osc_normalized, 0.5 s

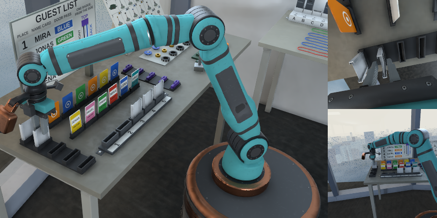R 658 552 857, 0 0 -100, -100 9 0, 24. Camera -102 1331 1666, 32 -76 -57, -91 -42 6

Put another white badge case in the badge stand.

[0.000, -0.002, 0.037, -0.003, 0.003, 0.000, 1.00]
